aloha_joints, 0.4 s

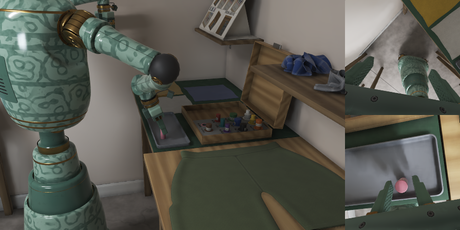R joints 47 70 -90 130 50 -86 131, 319 -326 48, 31 -17 -94, -49 -87 0, 39. L joints 100 48 -82 95 139 -126 92, 492 269 340, 0 0 -100, 0 -100 0, 110. Torso joints 386. Base. Camera -556 -1243 630, 66 65 -38, 70 -72 -1
[1.742, 0.845, -1.433, 1.654, 2.427, -2.207, 1.602, 1.00, 0.825, 1.225, -1.570, 2.274, 0.877, -1.508, 2.283, 0.36, 0.386, 0.000, 0.000, 0.000]

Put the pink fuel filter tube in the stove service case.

[1.740, 0.845, -1.432, 1.654, 2.425, -2.205, 1.601, 1.00, 0.853, 1.218, -1.613, 2.260, 0.862, -1.487, 2.290, 0.36, 0.387, 0.000, 0.000, 0.000]
